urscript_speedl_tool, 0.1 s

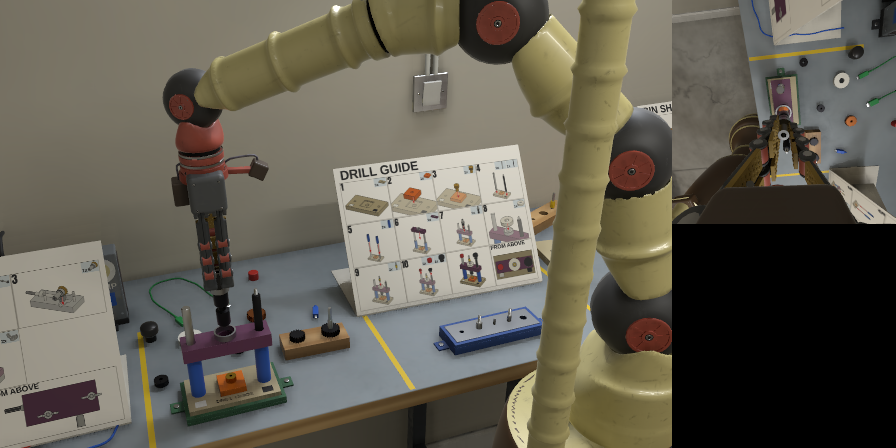R -199 523 894, 1 100 0, -25 0 97, 13. Base. Camera 765, -1 44 90, 100 3 0

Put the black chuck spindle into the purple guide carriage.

speedl(in_tool([-0.002, -0.003, 0.037, 0.00, 0.00, 0.00]), a=5)
rq_move(242)
set_base([0.000, 0.000, 0.00])
